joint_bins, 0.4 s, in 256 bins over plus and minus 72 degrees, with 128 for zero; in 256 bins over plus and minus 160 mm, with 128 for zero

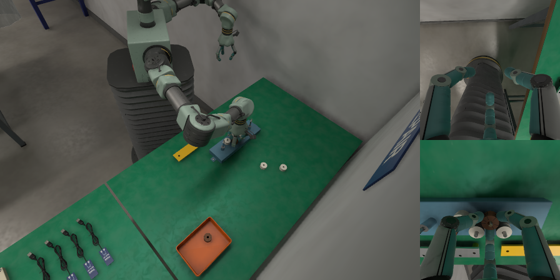R joints 107 78 -125 120 -122 86 17, 359 -417 855, 0 0 -100, -100 -1 0, 27, tips 0 -21 146, 19 11 145, -18 10 145. L joints 96 36 -94 115 -120 105 15, 441 137 949, 0 0 -100, 86 -52 0, 61, tips 0 38 146, 33 -19 146, -33 -19 147. Torso joints 345. Base. Camera 46 -1039 1787, 16 56 -81, 97 -22 4

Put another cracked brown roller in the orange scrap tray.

134 130 131 130 129 138 122 22 128 128 128 128 128 128 128 128 128 128 128 128 128 128 128 128 110 128 128 128 128 128 128 128 128 128 128 128 128 128
